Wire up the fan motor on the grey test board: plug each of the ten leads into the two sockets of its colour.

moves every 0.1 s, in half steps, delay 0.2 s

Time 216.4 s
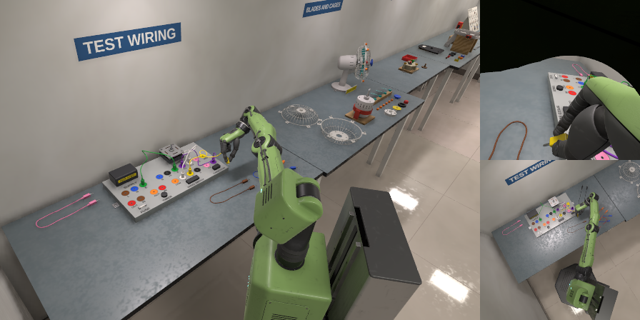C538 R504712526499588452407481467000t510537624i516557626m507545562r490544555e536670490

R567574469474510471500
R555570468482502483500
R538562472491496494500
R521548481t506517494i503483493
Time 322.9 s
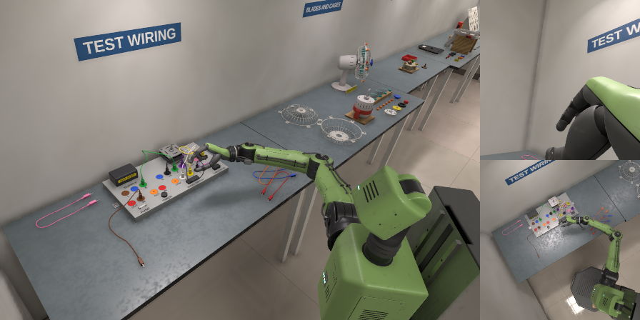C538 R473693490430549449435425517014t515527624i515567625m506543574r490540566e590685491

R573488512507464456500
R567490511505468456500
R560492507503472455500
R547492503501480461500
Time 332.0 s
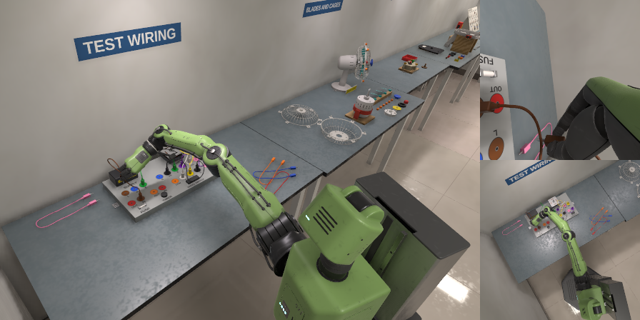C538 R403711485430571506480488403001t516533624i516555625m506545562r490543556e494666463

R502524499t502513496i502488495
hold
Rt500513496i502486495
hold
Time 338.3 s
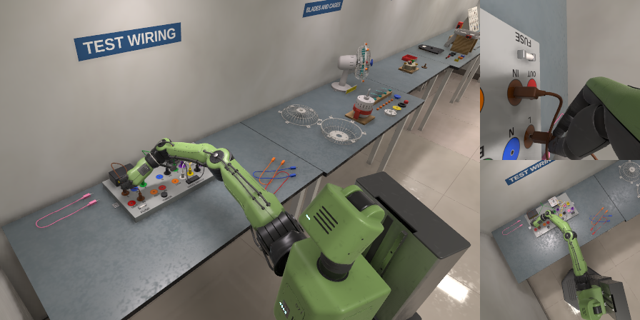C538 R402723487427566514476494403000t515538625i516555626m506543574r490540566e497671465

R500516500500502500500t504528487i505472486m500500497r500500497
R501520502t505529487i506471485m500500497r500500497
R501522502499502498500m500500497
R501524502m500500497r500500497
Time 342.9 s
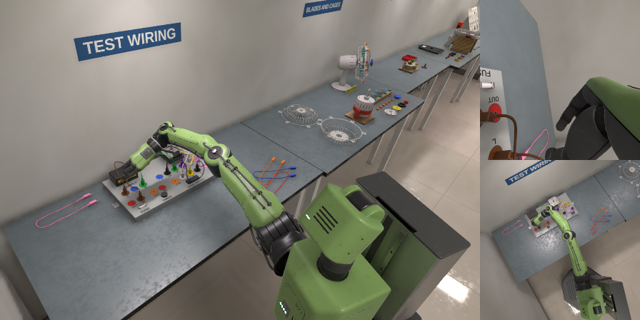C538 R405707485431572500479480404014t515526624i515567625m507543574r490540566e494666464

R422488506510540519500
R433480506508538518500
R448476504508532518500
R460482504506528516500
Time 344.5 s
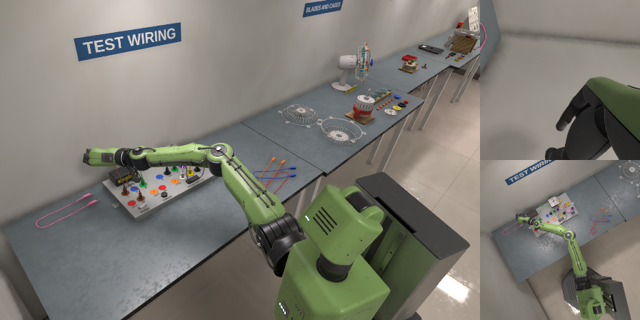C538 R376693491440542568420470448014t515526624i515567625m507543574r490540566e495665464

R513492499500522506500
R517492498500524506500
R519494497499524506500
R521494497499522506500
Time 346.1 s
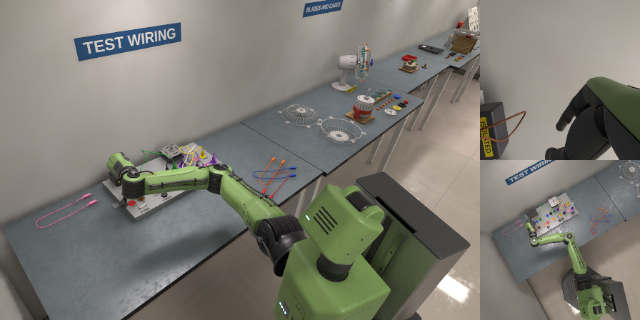C538 R410693483510556582415462536014t515526624i515567625m507543574r490540566e495684462

R508488494472518503500
R503496497483510502500
R502498499494504500500
hold
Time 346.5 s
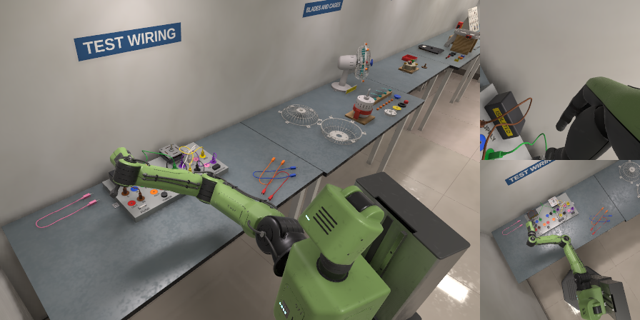C538 R414690479520574564424471558014t515526624i515567625m507543574r490540566e487690455

R500500500500500500500
R500500500
B499500499
B495500493
B487500481
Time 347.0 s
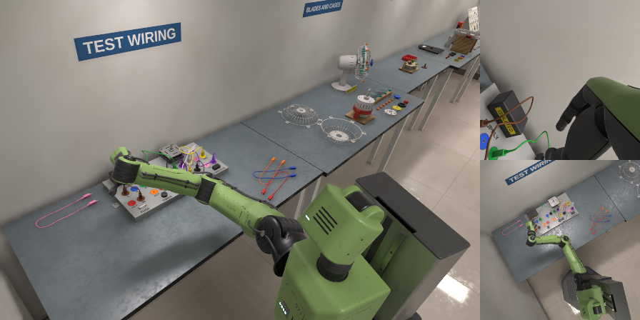C538 R414690479521575562425472560014t515526624i515567625m507543574r490540566e486691455

R503498503 B477501467
B467501454
R505496503 B459502445
B453503437
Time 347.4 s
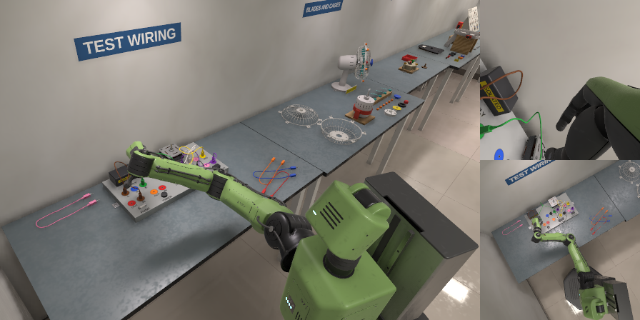C538 R429690493526575561429472565014t515526624i515567625m507543574r490540566e496691461

R502498500500500500500 B449503430
B446504428
B445504425
R502498499 B445504426
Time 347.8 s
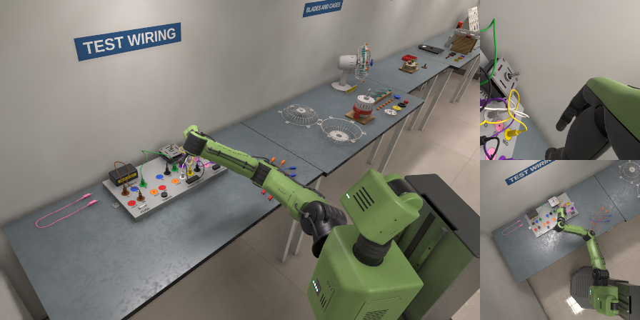C538 R479690525537575555443472577014t515526624i515567625m507543574r490540566e536690480

R502498499 B448504431
B452503437
B458503446
R497500497 B466502455
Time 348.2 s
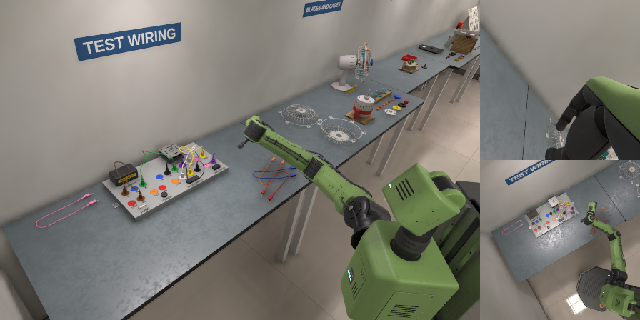C538 R541690549549575545462472588014t515526624i515567625m507543574r490540566e587690492

B474502466
B484501479
R496500499 B493501492
R492502498500500500500
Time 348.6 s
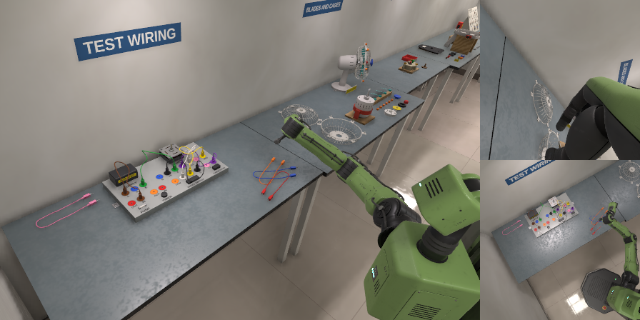C538 R580690556554575538474472592014t515526624i515567625m507543574r490540566e621691494

hold
hold
hold
R495522495496500499500 B500500500
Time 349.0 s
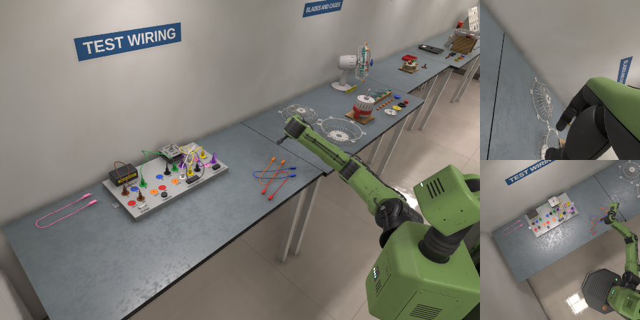C538 R580690556554575538474472592014t515526624i515567625m507543574r490540566e624691493

R490548491491500496500
R488576491485500492500
R488592489482500491500
R490596491483500494500
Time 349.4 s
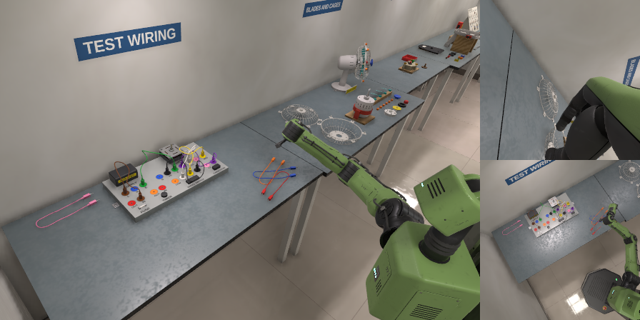C538 R579697555555576535474477594014t515526624i515567625m507543574r490540566e623693493

R491588494485498494500
R495574497487498495500
R496554499490498498500
R496530499
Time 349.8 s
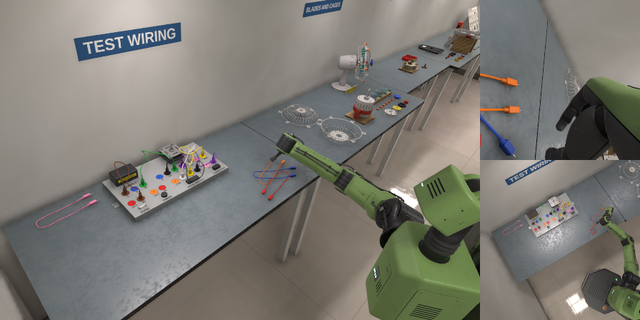C538 R577718553559576525472490595014t515526624i515567625m507543574r490540566e621702489

hold
hold
hold
hold
hold
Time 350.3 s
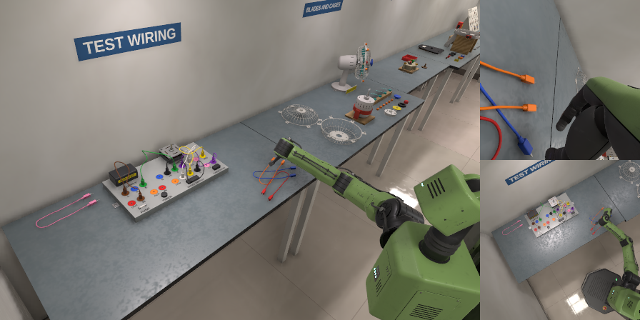C538 R577723552560577523472493596014t515526624i515567625m507543574r490540566e620705488

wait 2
R508518502497502495500
R517538506492504492500
R517552506492504492500
R514552503495502495500
R508542502
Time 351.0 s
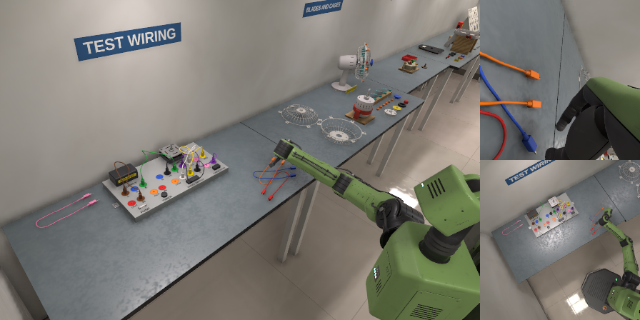C538 R579727553562576520473497596014t515526624i515567625m507543574r490540566e620706487

R504528501
R500514500500500500500
hold
hold
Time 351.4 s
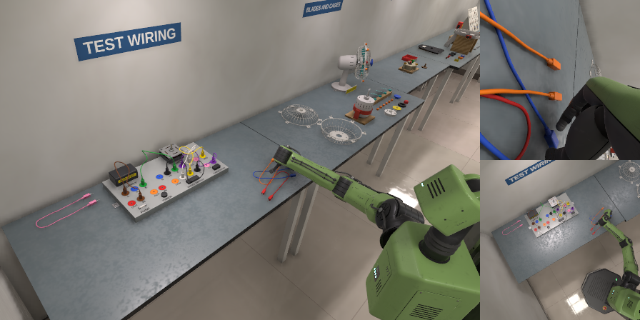C538 R581737554564575518473500596014t515526624i515567625m507543574r490540566e621708486

hold
R500500500t500504500i500496500
R500502500
Rt500504500
Rt500504500i500496500
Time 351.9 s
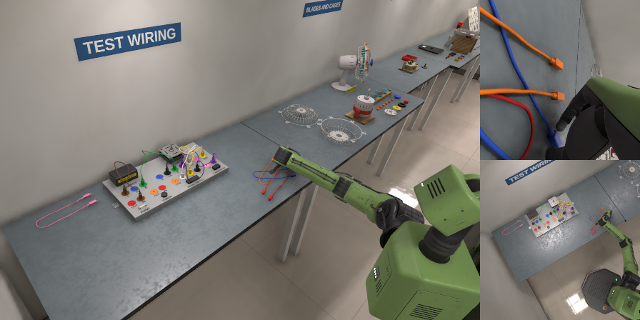C538 R581737554564575518473500596012t515528624i515566625m507543574r490540566e621709486

Ri500496500
Rt500503500i500496500
Rt500504500i500496500
Rt500504500i500496500
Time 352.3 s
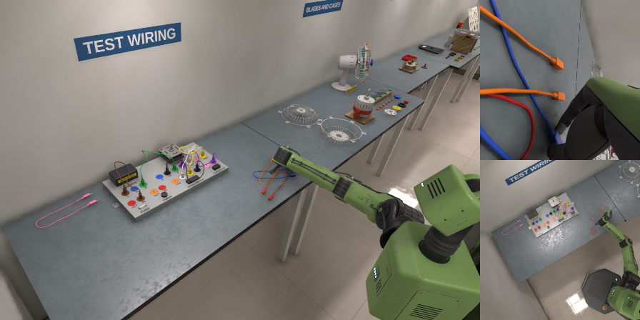C538 R581737554564575518473500596005t515532624i516561625m507543574r490540566e621709486

Rt500504500i501495500
Rt500501500i500498500
Rt501510497i502489496m500500499r500500499
Rt502520492i504480491m500500497r500500497
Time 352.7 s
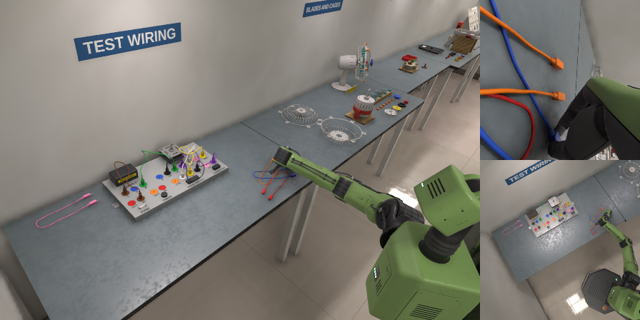C538 R581737554564575518473500596002t515534625i516559626m507543574r490540566e621709486

Rt502523490i504478489
Rt502519492i503481491m500500497r500500497
Rt503520492i502478490m500500497r500500497
Rt505522491i502475488m500500497
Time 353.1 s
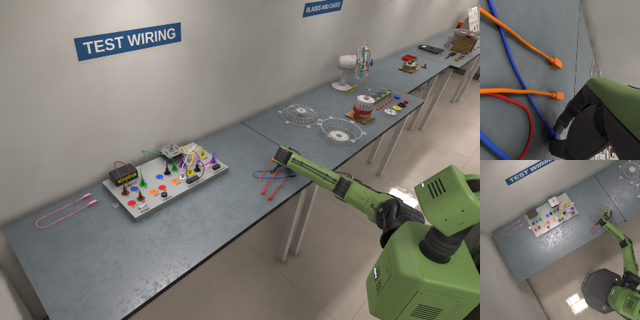C538 R581737554564575518473499596000t514537623i519558625m507543571r490540563e621708486

Rt505520492i503478490m500500497r500500497
Rt505518493i504481492m500500497r500501497
R498488500501502502500t504510497i501489496m500500497
R497468497507504504500t504512496i499486494m500500497r500501497
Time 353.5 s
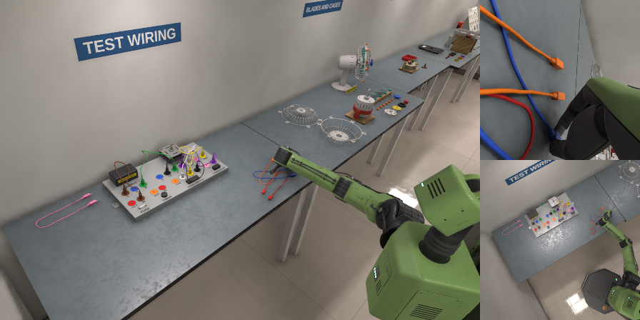C538 R581737554564575518473500596000t514537623i518557625m507544567r490540560e621709486

R495434497514506510500t504510497i497487495m500500497
R492404492520510517500i500489496m500501498r500501498
R483390484525510525500
R477386478528508530500m500501499r500502499
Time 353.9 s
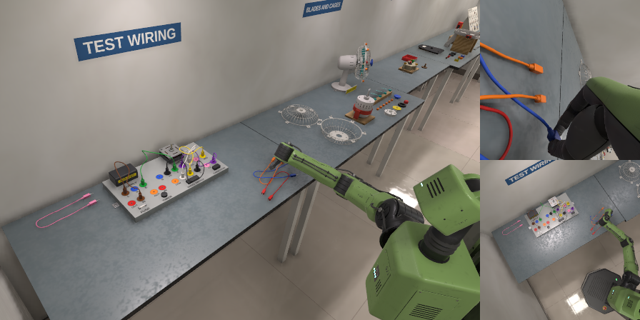C538 R580727553560577521477491597000t516535624i516557625m507544564r490541557e622706487

R471386474528504536500t502514495i502487495
R468388470527502540500t502517494i503484494
R467390465527498542500t502519493i503481493
R467392465526496544500t502522491i504479491
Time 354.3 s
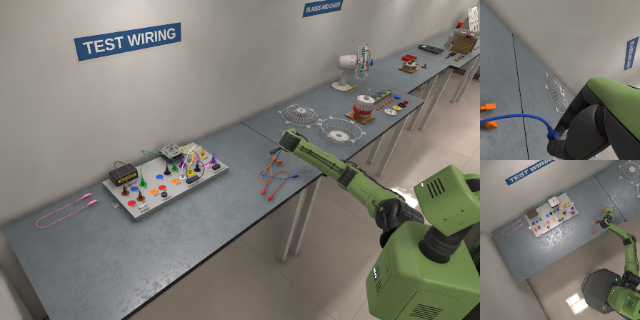C538 R573702549541584536487466593000t517536624i516557625m507545563r490543555e624698491

R468394463526494546500t503524490i505477489
R468396463525492547500t503525489i505476488
R470398464525490549500
R471400466523488549500
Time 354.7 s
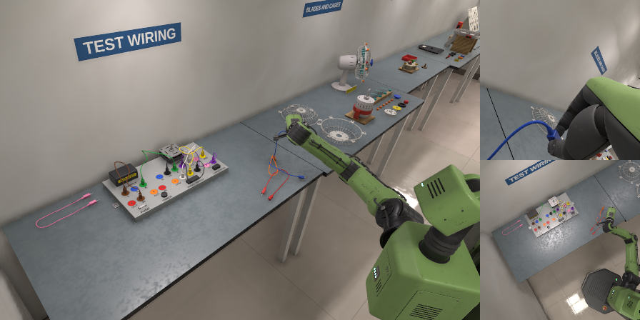C538 R565678541510584554499446584000t516536624i516556625m507545562r490544555e623691493

R470402464520484550500
R472404462520482550500
R473408460519482550500
R471412458517478549500
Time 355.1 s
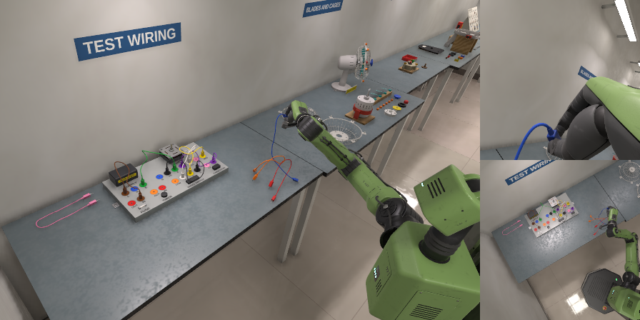C538 R557656534474570566514435575000t516536624i516557625m507545562r490544555e622687494

R468424453513476548500
R467438451510474544500
R464456452507476537500
R467478457503478528500
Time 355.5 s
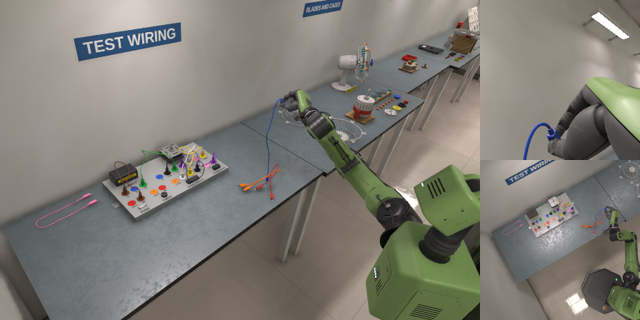C538 R550637524441547565527435571000t516536624i516557625m507545562r490544555e619685494

R475492469501484519500
hold
R497500497500498502500t502518493i503483493
Rt501510497i502490497
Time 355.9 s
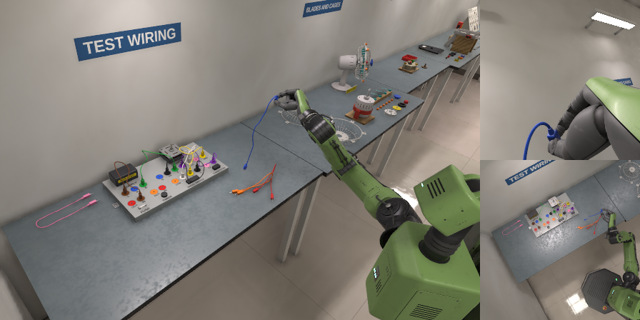C538 R543632516425533557528438573000t516536624i516557625m507545562r490544555e616687493

Ri502490496
Ri502489496
hold
hold
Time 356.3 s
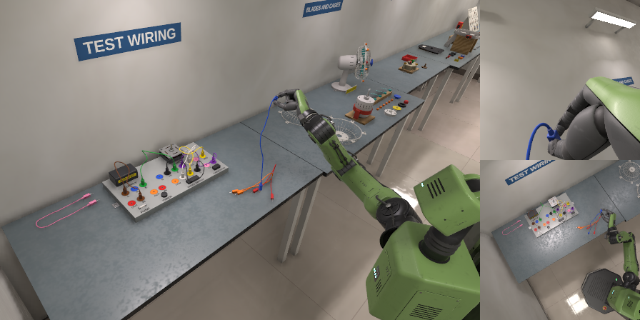C538 R543632516424533557528438573001t516535624i516557625m507545562r490544555e616688493

R500500500
hold
hold
R500500500
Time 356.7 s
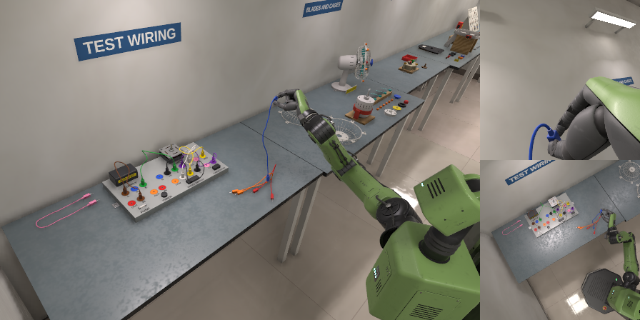C538 R543632516424533557528438573001t516535624i516557625m507545562r490544555e616688493

hold
hold
hold
hold
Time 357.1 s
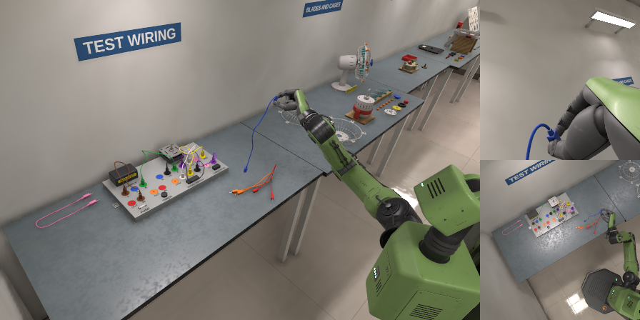C538 R543632516424533557528438573001t516535624i516557625m507545562r490544555e616688493

B503500504
B511500515
B521501529
R490504500 B531501543
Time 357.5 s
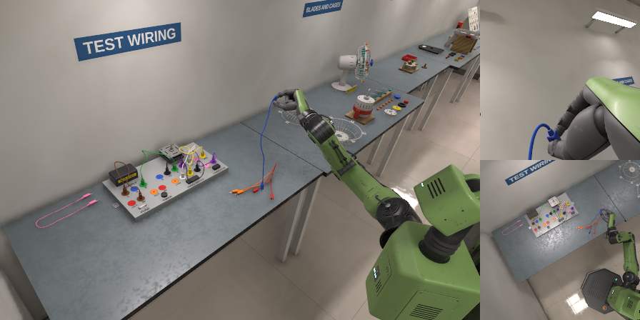C538 R541632515424532556528438574001t515535624i516557625m507545562r490544555e615688493

R492502498 B540502553
B547502562
R497500497 B551503568
B552503572
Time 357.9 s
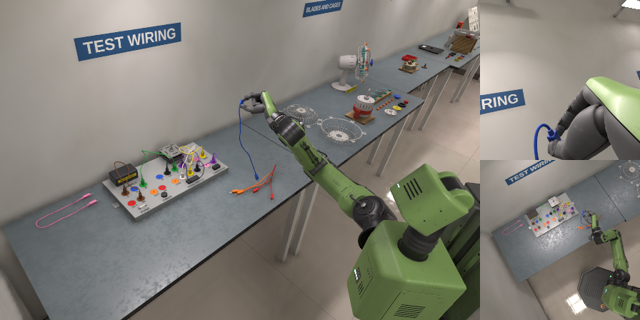C538 R506632502417533544517438577001t515535624i516557625m507545562r490544555e587688492

B553504572
B550503568
B545503560
B539502552
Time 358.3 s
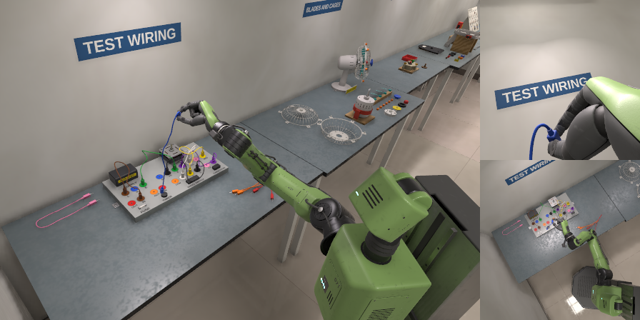C538 R455632472409533525499438579001t515535624i516557625m507545562r490544555e538688480

B531502541
B521501528
R506498501t502512496i501490496 B511501514
R507496504
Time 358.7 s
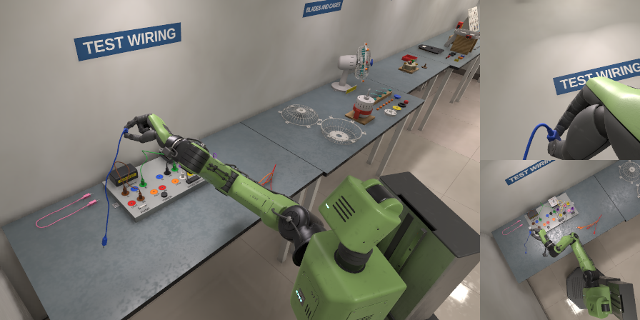C538 R425632446406533511488438578001t515535624i516557625m507545562r490544555e503688464

hold
hold
hold
hold
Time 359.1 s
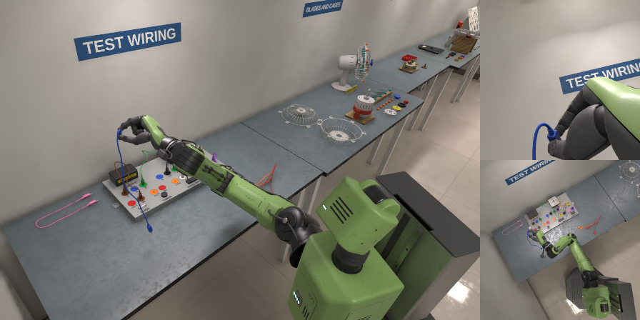C538 R424632444406533510487438578001t516535624i516557625m507545562r490544555e499688462

hold
B500500500
hold
hold
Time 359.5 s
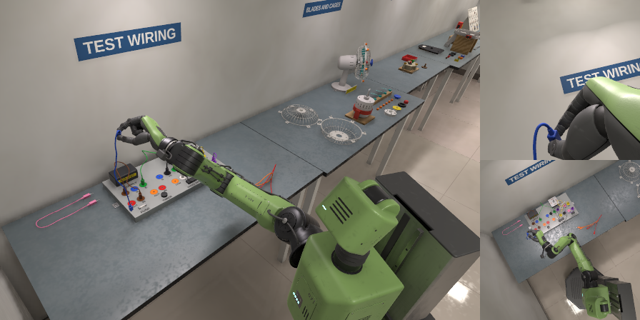C538 R424632444406533510487438578001t516535624i516557625m507545562r490544555e498688462

hold
hold
hold
hold
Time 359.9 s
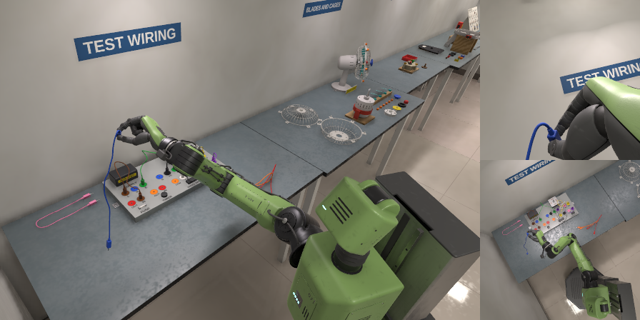C538 R424632444406533510487438578001t516535624i516557625m507545562r490544555e498688462

hold
hold
hold
hold
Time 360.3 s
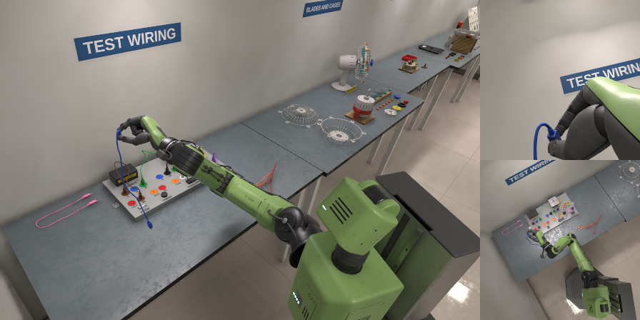C538 R424632444406533510487438578001t516535624i516557625m507545562r490544555e498688462

hold
R522500487509502496500
R547504475520502493500
R566510465532504489500
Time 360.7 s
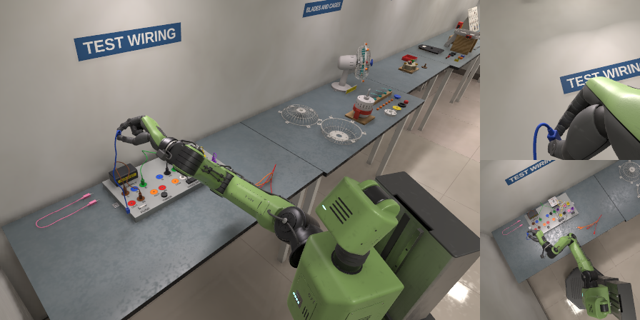C538 R424632444406533511487438577001t516535624i516557625m507545562r490544555e499688462

R575518465537506482500t502513496i502488496
R555530479534508478500t502516495i502486495
R528544497529510474500t502518493i503483493
R509564513527514467500t503520492i504480492
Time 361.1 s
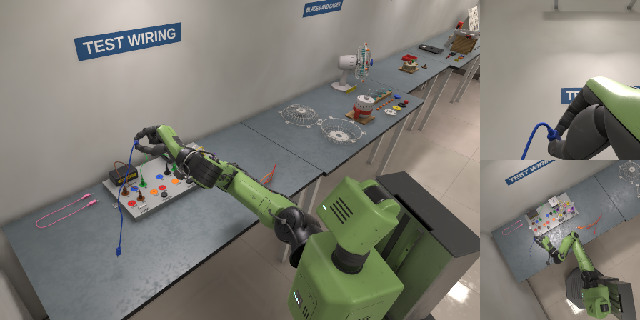C538 R439635437410538523482423561001t516536624i516557625m507545562r490544555e502685465

R503580521529518460500t502517493i503482493
R499590522529516456500t503519492i502479491
R497594520532514454500t504521491i499477489
R496596524532512454500t506524490i504475488
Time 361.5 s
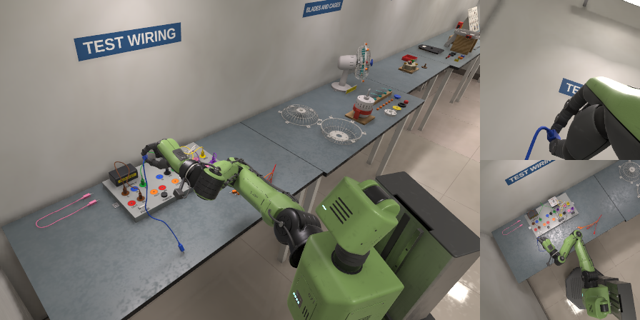C538 R441651441426553542467417546000t514537623i519558625m507545562r490544555e508683470

R494598533529514458500
R487592552519520466500i504475488
R480584571506528477500t505525489
R478572587492536492500
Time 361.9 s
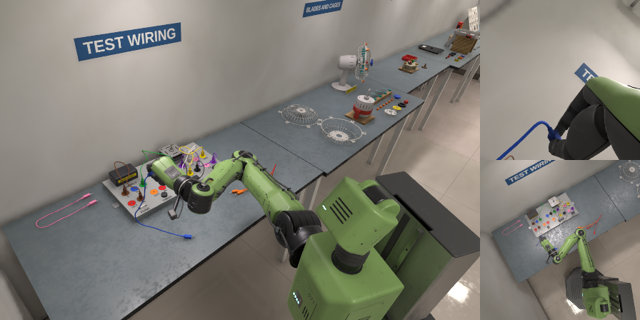C538 R441672449451561562445423532000t515536624i516557625m507545562r490544555e515678474

R480560596482540506500
R483546593477540519500
R487532585474538529500
R491524578473538535500
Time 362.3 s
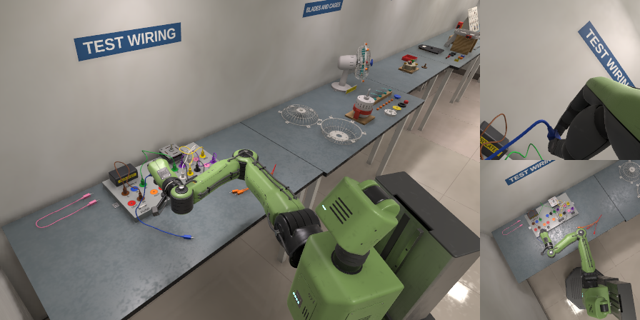C538 R437688469471567568454428552000t516537623i517557625m507545562r490544555e516677475

R492520572474536537500
R494516566476534539500
R495514563476534539500
R493514560476532539500t503521491i503478490
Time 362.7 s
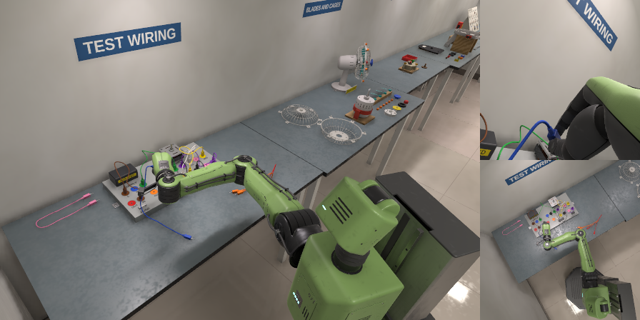C538 R435694486471573562491433574000t516537623i517557625m507545562r490544555e516682474

R494514556477532542500t503518493i503481492
R495518554479532542500t503520492i502478490
R495522554480532540500t504518493i500480491
R496528550480532540500t504520492i500478490
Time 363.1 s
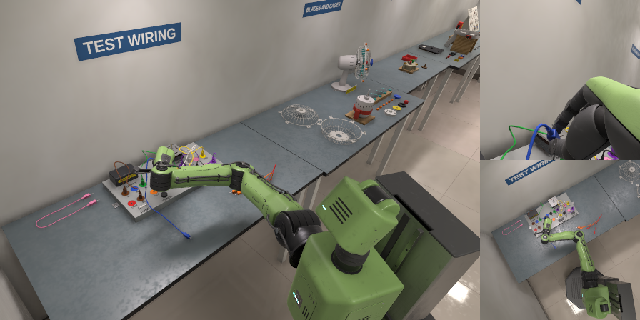C538 R433697499463574557530451582000t516537623i519558626m507545562r490544555e514688472

R495538546480532540500t505517493i500480491
R496548540478534538500t505520492i500478490
R496556532479534536500t506523490i498475487
R497562522482530531500t508523490i494475486
